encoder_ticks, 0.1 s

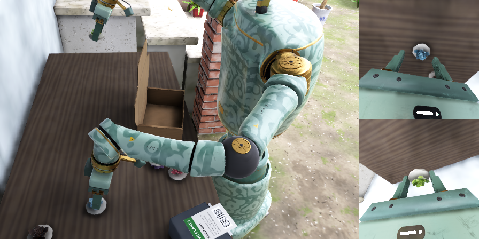R joints 125 33 -103 85 -118 100 -149, 615 -196 274, 34 -6 -94, 18 98 0, 52. L joints 84 48 -76 75 104 -94 42, 616 351 62, 19 -3 -98, 21 98 1, 72. Torso joints 275. Base. Camera 544 835 721, -20 -74 -64, -98 19 8
3467,2419,880,3010,705,3182,349,52,3000,2599,1188,2906,3230,982,2524,72,275,0,0,2048

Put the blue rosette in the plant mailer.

3467,2419,880,3010,705,3182,349,51,2988,2589,1191,2878,3219,998,2499,72,275,0,0,2048
